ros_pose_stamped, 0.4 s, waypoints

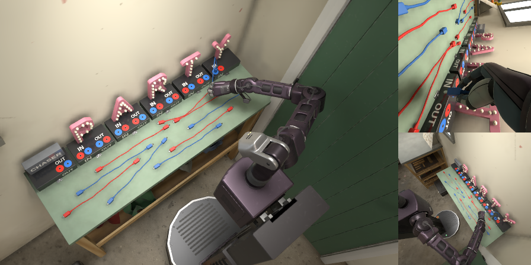R 508 -280 946, 68 -6 -73, 17 98 8, 1, tips 12 32 104, 21 51 106, 4 39 103, -8 36 47, -18 35 43. Base. Camera -17 398 2285, 26 -34 -90, -62 -78 11
pose: {position: {x: 0.5077, y: -0.2796, z: 0.9458}, orientation: {x: 0.095, y: 0.925, z: 0.006, w: 0.368}}
gripper: {position: 0.0009}
thumb: {thumb_x: 0.0121, thumb_y: 0.0317, thumb_z: 0.1039}
index: {index_x: 0.0208, index_y: 0.0515, index_z: 0.1063}
middle: {middle_x: 0.0045, middle_y: 0.0389, middle_z: 0.1034}
ring: {ring_x: -0.0083, ring_y: 0.0361, ring_z: 0.0470}
little: {little_x: -0.0182, little_y: 0.0347, little_z: 0.0427}
base: {forward: 0.0000, left: 0.0000, turn_left: 0.000}

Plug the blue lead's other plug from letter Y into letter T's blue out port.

pose: {position: {x: 0.4880, y: -0.2459, z: 0.9404}, orientation: {x: 0.148, y: 0.965, z: -0.008, w: 0.216}}
gripper: {position: 0.0000}
thumb: {thumb_x: 0.0142, thumb_y: 0.0465, thumb_z: 0.0979}
index: {index_x: 0.0182, index_y: 0.0391, index_z: 0.1022}
middle: {middle_x: 0.0043, middle_y: 0.0337, middle_z: 0.1005}
ring: {ring_x: -0.0084, ring_y: 0.0363, ring_z: 0.0470}
little: {little_x: -0.0176, little_y: 0.0339, little_z: 0.0434}
base: {forward: -0.0001, left: 0.0000, turn_left: 0.000}
